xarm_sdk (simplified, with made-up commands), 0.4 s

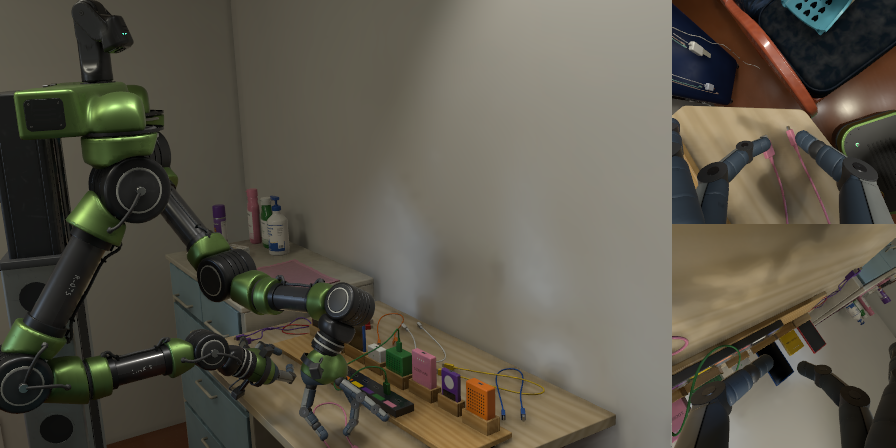R 352 -56 92, 54 78 -33, -62 63 48, 66, tips 0 -20 145, 12 104 128, -12 21 147. L 403 -344 69, 2 -41 -91, -89 41 -21, 66, tips 0 21 145, 12 -103 128, -12 -22 146. Base. Camera 161 -1550 748, 21 95 -23, 97 -23 -5
right.set_servo_cartesian([352.1, -55.7, 91.6, 124.4, 54.7, 174.5])
right.set_gripper_position(444)
right.move_thumb(0.0, -20.5, 145.1)
right.move_index(11.5, 103.5, 127.9)
right.move_middle(-11.5, 21.4, 146.5)
left.set_servo_cartesian([403.3, -343.7, 68.9, -167.2, -20.8, -119.3])
left.set_gripper_position(448)
left.move_thumb(0.0, 21.1, 145.2)
left.move_index(11.5, -103.4, 128.3)
left.move_middle(-11.5, -21.5, 146.3)
base.move(0.0, 0.0, 0.0)

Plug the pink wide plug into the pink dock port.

right.set_servo_cartesian([351.9, -55.7, 91.2, 124.3, 54.7, 174.5])
right.set_gripper_position(446)
right.move_thumb(0.0, -20.4, 145.2)
right.move_index(11.5, 103.6, 127.8)
right.move_middle(-11.5, 21.6, 146.6)
left.set_servo_cartesian([400.5, -344.4, 48.6, -167.5, -20.7, -119.6])
left.set_gripper_position(449)
left.move_index(11.5, -104.0, 128.5)
left.move_middle(-11.5, -22.2, 146.0)
base.move(-0.1, 0.1, 0.0)
